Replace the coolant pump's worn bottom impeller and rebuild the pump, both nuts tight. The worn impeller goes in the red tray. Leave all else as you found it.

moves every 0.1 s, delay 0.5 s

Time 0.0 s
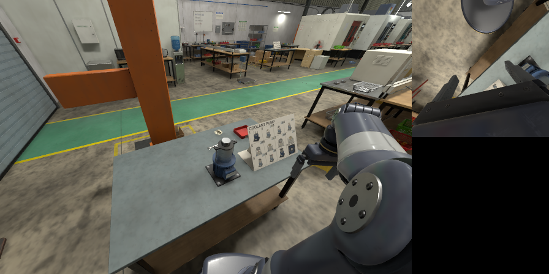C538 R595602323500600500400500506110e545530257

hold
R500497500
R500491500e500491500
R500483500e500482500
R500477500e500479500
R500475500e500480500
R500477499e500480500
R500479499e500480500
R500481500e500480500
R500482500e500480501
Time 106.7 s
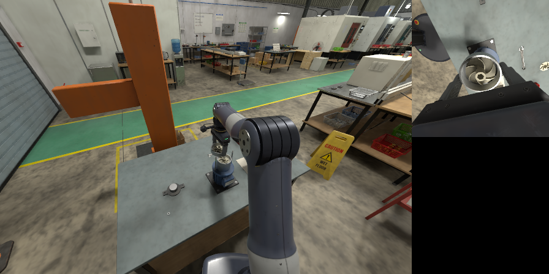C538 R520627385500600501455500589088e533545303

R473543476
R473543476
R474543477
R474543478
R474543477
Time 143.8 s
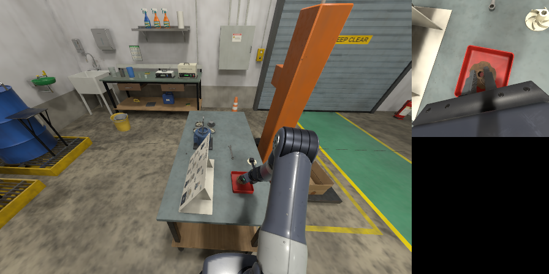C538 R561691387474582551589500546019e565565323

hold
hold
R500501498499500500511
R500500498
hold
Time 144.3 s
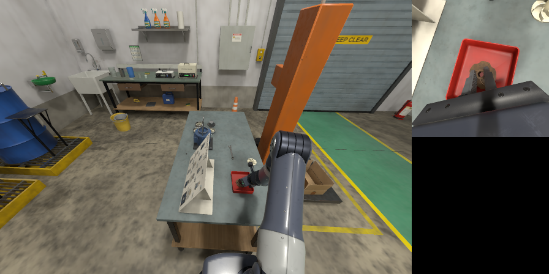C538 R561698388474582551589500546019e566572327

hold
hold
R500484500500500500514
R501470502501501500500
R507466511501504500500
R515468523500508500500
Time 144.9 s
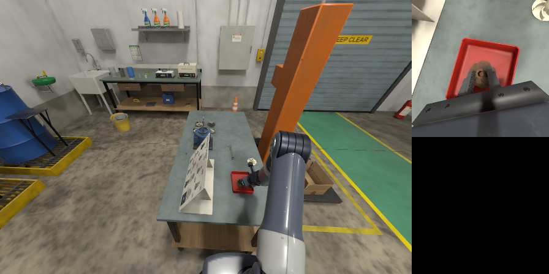C538 R561698387474582551589500546030e566572327

R523480536500512500500
R529493545501515500500
R531500548501516500500
R531500547501516500500
R531500546501516500500
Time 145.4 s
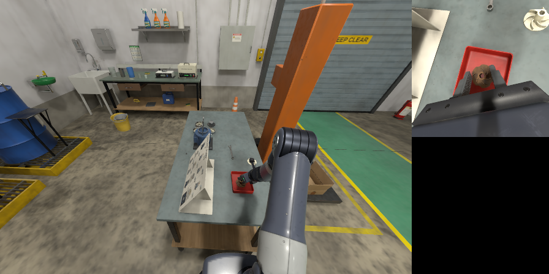C538 R562688389475582552590500543044e565565323

R530500546501516500500
R527500542501514500500
R523500535501512500500
R518500528501510500500
R512500519500507500500
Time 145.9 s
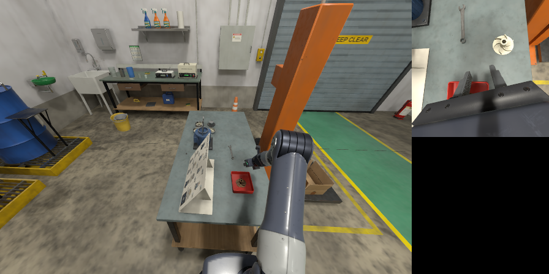C538 R575683410488582556598500521044e566571327

R506500509
R502499502
hold
R500499499
hold
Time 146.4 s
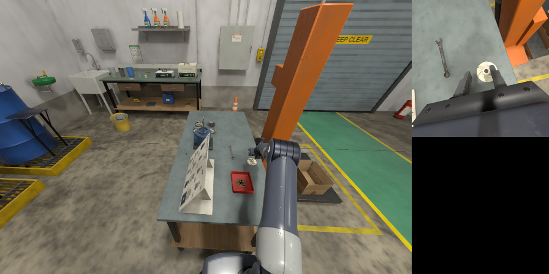C538 R591684433504582557600500494044e568586334

hold
R500507498500487500500
R500515497500474500500
R500522496500468500500
R499523497500468501500
R500522497501479501500
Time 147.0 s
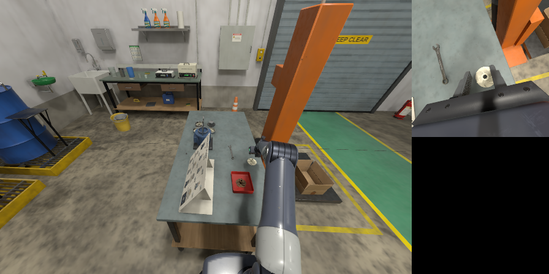C538 R593684436505582557600500491044e568589335

R500519498501491500500
R499512499
R500507499
R500503499
hold
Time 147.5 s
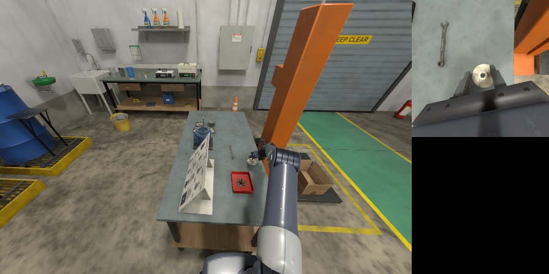C538 R592692435481582553594500534044e576601337

hold
hold
hold
R500499499500500500460
R500499499500500500460
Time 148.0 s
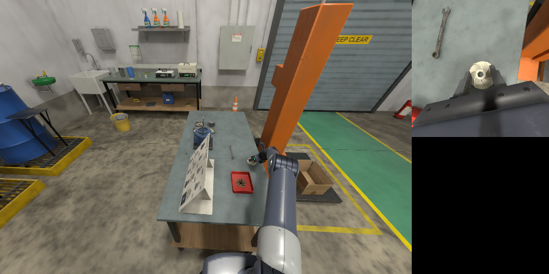C538 R592699435476582552591500542044e578608337

R500499499500500500460
hold
hold
hold
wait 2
R500483499
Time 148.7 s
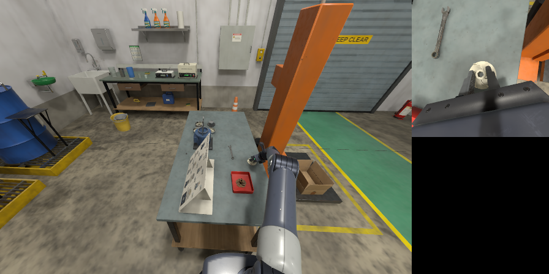C538 R592699435476582552591500541023e578608337

R499466497500501500500
R494455488500502500500
R488452478500503500500
R486452472500505500500
R484454468499506500500
R483454467499506500500
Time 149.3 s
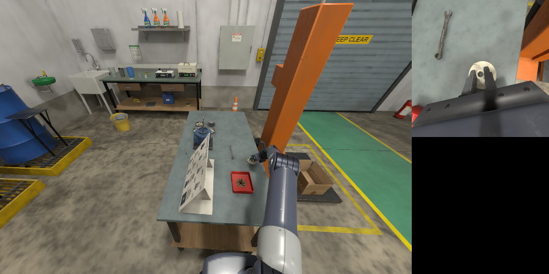C538 R592694434477582552591500541019e577605337

R483453466500505500500
R484454466500505500500
R484454467499506500500
R483454467499506501500
R483454467500506501500
